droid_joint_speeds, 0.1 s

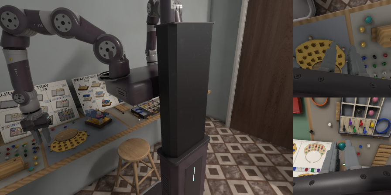R joints 11 19 43 103 -1 14 -28, 366 -251 191, 0 -1 -100, -30 95 -1, 16. L joints 57 54 17 100 2 10 -80, 258 494 101, -1 -2 -100, 36 93 -2, 26. Torso joints 901. Base. Camera -497 439 497, 76 -54 -36, -61 -79 -7

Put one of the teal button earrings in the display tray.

[0.06, 0.42, 0.37, -0.13, 0.58, -0.68, -0.18, 0.91, 0.35, 0.52, -0.17, -0.64, -0.01, 0.31, -1.17, 0.72, -0.001, 0.000, 0.000, 0.00]
